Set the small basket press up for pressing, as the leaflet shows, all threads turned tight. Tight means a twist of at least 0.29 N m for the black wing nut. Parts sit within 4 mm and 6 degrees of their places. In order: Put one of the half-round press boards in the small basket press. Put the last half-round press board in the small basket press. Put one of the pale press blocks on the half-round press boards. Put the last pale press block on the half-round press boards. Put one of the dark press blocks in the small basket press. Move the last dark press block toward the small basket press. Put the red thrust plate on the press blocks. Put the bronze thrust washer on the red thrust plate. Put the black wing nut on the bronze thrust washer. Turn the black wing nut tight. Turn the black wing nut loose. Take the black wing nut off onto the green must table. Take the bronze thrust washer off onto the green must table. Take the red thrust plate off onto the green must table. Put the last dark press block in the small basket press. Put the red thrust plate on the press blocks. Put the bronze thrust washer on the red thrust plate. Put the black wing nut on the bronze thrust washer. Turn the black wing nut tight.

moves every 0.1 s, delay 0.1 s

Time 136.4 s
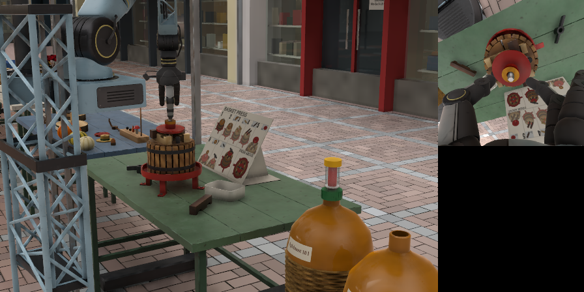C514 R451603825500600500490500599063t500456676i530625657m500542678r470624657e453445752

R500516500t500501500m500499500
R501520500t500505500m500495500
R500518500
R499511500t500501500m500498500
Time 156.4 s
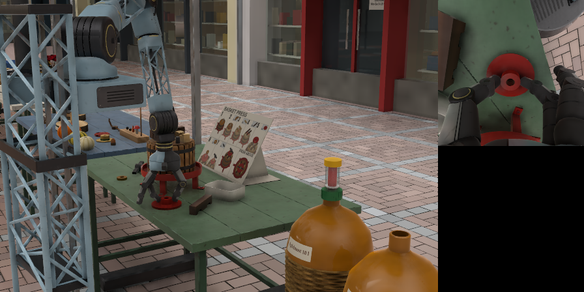C514 R450673767500600499400500499039t500466676i530594677m500529678r470595676e428493788

Rt500489500i500519490m500514500r500517491
Ri500523486m500511500r500519489
Rt500496500i500516489m500506500r500514490
Ri500510492r500512490
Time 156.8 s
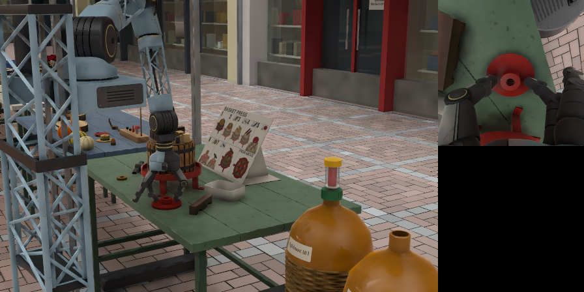C514 R450673767500600499400500499059t500458676i530612667m500540678r470612668e429493788

Ri500507494r500509492
Rr500510492
Ri500503497r500506494
Rr500504496
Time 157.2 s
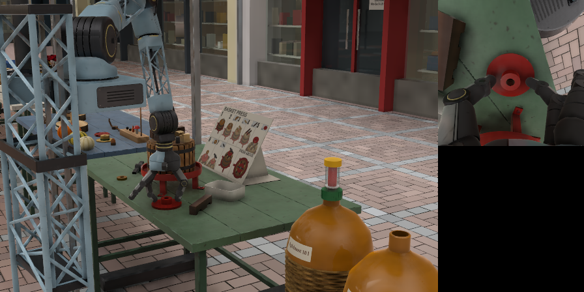C514 R450673767500600499400500499061t500457676i530623658m500541678r470622659e429493788

hold
R500498499
R500489500
R500480500
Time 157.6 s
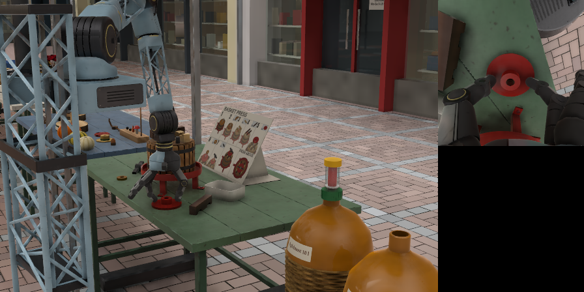C514 R450673767500600499400500499061t500457676i530624657m500541678r470624657e429491787

R502476500499497500500
R504476499498494500500t500497500m500502500
R507474498495490500500t500494500m500506500
R511471497493485500500t500491500m500509500
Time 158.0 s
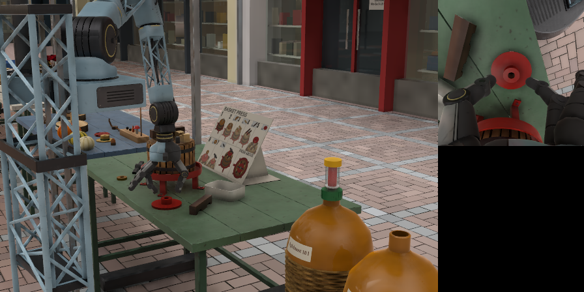C514 R451662766500600497400500492063t500456676i530624657m500542678r470625657e434479781

R516474497492482499500t500489500m500511500
R518480496491480497500t500488500m500511500e550479471
R518484496491479497500t500488500m500511500e541487476
R521490495489476496500t500488500m500511500e526496486
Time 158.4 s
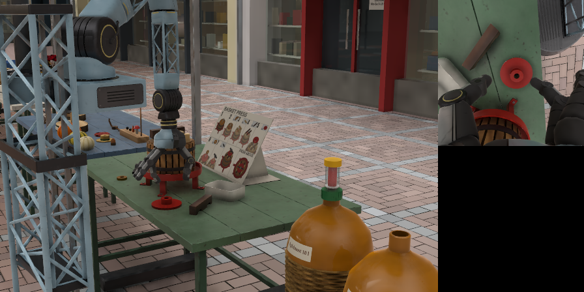C514 R458652764506599486407501464088t500444676i530624657m500555678r470625657e453468770

R527496492488471493500t500488500m500512500e504505501
R528505491488469491500t500487500m500512500e479514517
R528513491490469490500t500488500m500512500
R526518491492473490500t500488500m500511500
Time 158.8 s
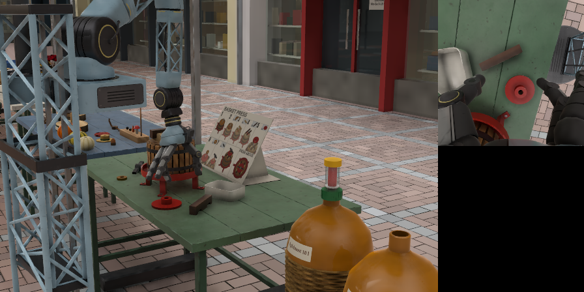C514 R470652761524594476430500428116t500430676i530624657m500569678r470625657e448473775

R522518492494477490500t500490500m500511500e453533530
R517516493495481491500t500487500m500511500e468531522
R512513495497486494500t500487500m500511500e484524513
R507509497499492496500t500493501m500508500
